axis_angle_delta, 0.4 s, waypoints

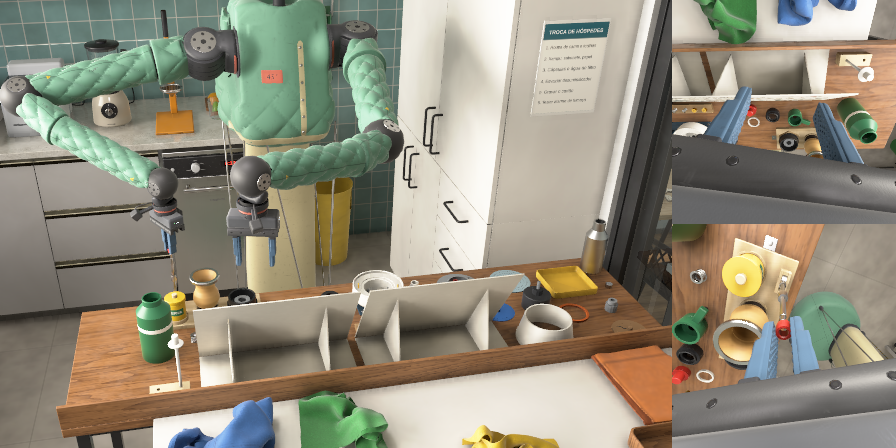R 451 -409 1019, -1 1 -100, -86 -50 1, 15. L 918 -211 1232, 0 0 -100, -27 -96 0, 64. Base. Camera 2303 -352 2081, -85 20 -48, 23 97 1

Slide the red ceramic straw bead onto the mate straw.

right position: 0.1 0.0 -3.3; rotation: 0.31 -0.68 -0.67 0.8; gripper: 1.0
left position: 0.0 0.0 0.0; rotation: -0.89 -0.46 -0.05 0.2
base: 0.0 0.0 0.0
